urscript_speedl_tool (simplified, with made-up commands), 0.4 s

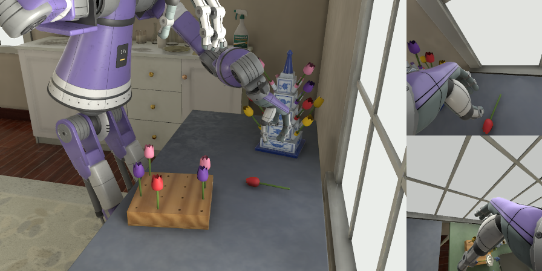R -20 96 594, 0 100 0, 73 0 -68, 96, tips 15 -12 123, 21 106 124, 4 106 125, -13 107 122. L 206 450 1013, -6 99 -12, -89 -10 -44, 37, tips 15 -21 124, 24 -72 125, 6 -73 125, -10 -41 66. Base. Camera 622, 0 40 92, 100 -1 0

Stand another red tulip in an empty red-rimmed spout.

right: speedl(in_tool([0.000, 0.000, 0.000, 0.00, 0.00, 0.00]), a=5)
right: rq_move(0)
right: set_thumb([0.000, 0.000, 0.000])
right: set_index([0.000, 0.000, 0.000])
right: set_middle([0.000, 0.000, 0.000])
right: set_ring([0.000, 0.000, 0.000])
left: speedl(in_tool([-0.020, 0.016, 0.104, -0.04, -0.01, -0.71]), a=5)
left: rq_move(157)
left: set_thumb([0.000, 0.000, 0.000])
left: set_index([0.000, 0.000, 0.000])
left: set_middle([0.000, 0.000, 0.000])
left: set_ring([0.000, 0.000, 0.000])
set_base([0.000, 0.000, 0.000])
